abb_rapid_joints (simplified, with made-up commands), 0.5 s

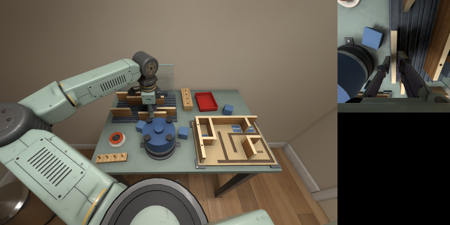R joints -54 101 85 116 78 90 -140, 659 -40 66, 0 0 -100, 98 -22 0, 16. Torso joints 616. Base. Head -14 49. Camera 232 -18 543, 64 -16 -75, -24 -97 0
MoveAbsJ [-53.6,100.6,84.5,115.8,78.0,90.4,-140.0], v10, fine, tool0;
g_MoveTo 16.1;
Set_torso [615.7];
Set_base [0.0,0.0,0.0];
Set_head [-13.7,48.7];

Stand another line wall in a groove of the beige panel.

MoveAbsJ [-53.5,100.3,85.1,116.0,78.6,89.9,-140.1], v10, fine, tool0;
g_MoveTo 0.1;
Set_base [-0.2,0.0,0.0];
